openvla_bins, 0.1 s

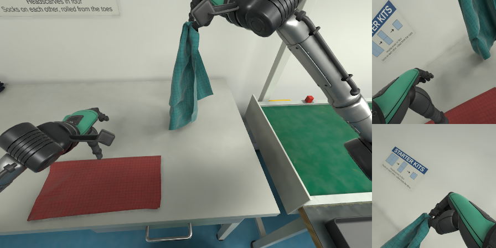R 22 -257 415, -31 4 95, -31 -95 -6, 0, tips 15 37 124, 21 50 126, 2 49 126, -13 47 121, -28 49 109. L -244 34 487, -3 47 88, 10 88 -46, 96, tips 15 13 123, 21 -106 124, 4 -106 125, -12 -107 122, -28 -104 103. Base. Head -6 41. Camera 1319, 1 -68 -73

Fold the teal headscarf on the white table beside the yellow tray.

128 128 127 128 128 129 0 128 128 128 128 128 128 128 128 128 128 128 128 128 128 128 128 128 128 128 128 128 255 128 128 128 128 128 128 128 128 128 128 128 128 128 128 128 128 128 128 128 128
